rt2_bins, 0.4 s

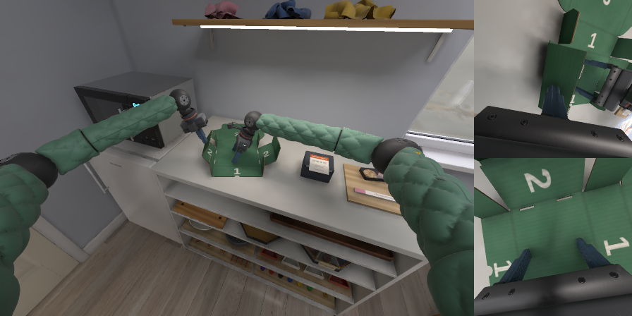R 860 15 18, 0 43 -90, 100 0 0, 89. L 856 155 107, 0 -38 -93, -3 -93 38, 0. Base. Head 0 38. Camera 149 2 560, 78 0 -62, 0 -100 0

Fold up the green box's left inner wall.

0 128 128 128 128 128 128 47 112 133 159 156 115 83 220 128 128 128 128 128
